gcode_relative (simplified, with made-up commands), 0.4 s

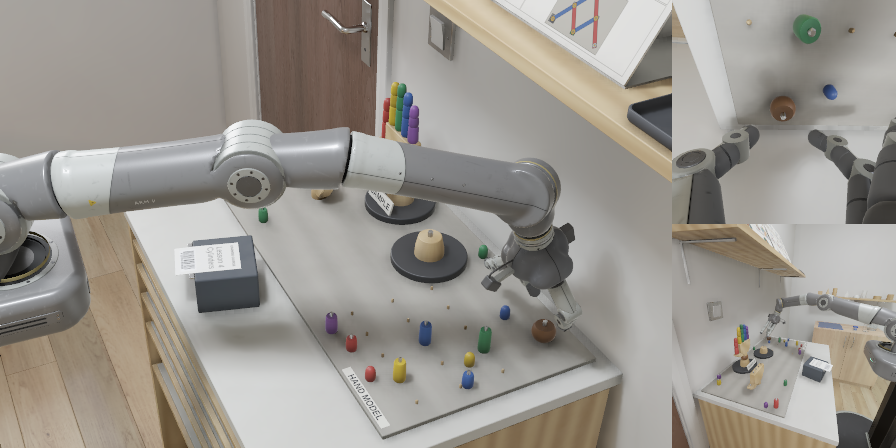R 868 -268 88, 33 10 -94, -8 99 7, 60, tips 0 -43 176, 30 123 159, 0 40 178, -30 122 159. Base. Camera 100 -1262 1127, 30 75 -59, 93 -37 0

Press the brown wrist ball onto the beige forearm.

G91 G1 X-0.5 Y0.7 Z-27.2 A-2.2 B-0.2 C-0.5 S51.7
M100 (thumb) 0.0 4.9 -0.1
M100 (middle) 0.0 -4.4 1.0
M100 (ring) 0.0 -0.8 1.8
